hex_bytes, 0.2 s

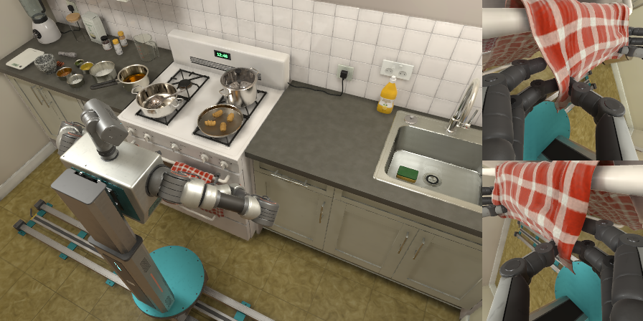R -326 1563 1151, -51 62 60, 80 60 5, 0, tips 0 -8 143, 23 28 147, 0 9 142, -23 28 147. L -508 1561 1249, 79 61 -8, 40 -61 -69, 0, tips 0 8 144, 23 -28 146, 0 -8 142, -23 -28 146. Base. Camera 2301, -6 76 65, 100 8 0

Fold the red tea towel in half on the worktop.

9976736747F074DA5BFFF80080080080080080080080080080080080099098867382074F5A4FFF800800800800800800800800800800800800800800800
